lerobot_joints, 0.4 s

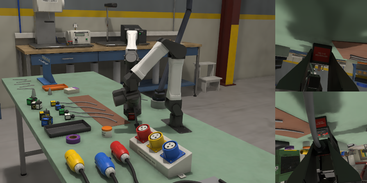R joints 68 2 120 13 88 -3, 212 81 939, 24 67 -70, -95 32 -2, 27. L joints 9 -1 137 56 38 -106, 239 165 873, -24 -76 -61, 95 -31 1, 36. Camera 777 1504 1381, -38 -89 -25, -92 38 2
{"right_j1.pos": 67.9, "right_j2.pos": 1.6, "right_j3.pos": 120.1, "right_j4.pos": 12.8, "right_j5.pos": 88.2, "right_j6.pos": -3.5, "right_grip.pos": 36, "left_j1.pos": 8.6, "left_j2.pos": -0.7, "left_j3.pos": 136.9, "left_j4.pos": 55.7, "left_j5.pos": 38.4, "left_j6.pos": -105.5, "left_grip.pos": 48}

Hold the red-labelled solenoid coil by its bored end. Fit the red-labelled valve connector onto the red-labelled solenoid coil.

{"right_j1.pos": 67.9, "right_j2.pos": 3.1, "right_j3.pos": 119.6, "right_j4.pos": 12.3, "right_j5.pos": 88.4, "right_j6.pos": -3.3, "right_grip.pos": 23, "left_j1.pos": 8.6, "left_j2.pos": -0.7, "left_j3.pos": 136.9, "left_j4.pos": 55.7, "left_j5.pos": 38.4, "left_j6.pos": -105.5, "left_grip.pos": 34}
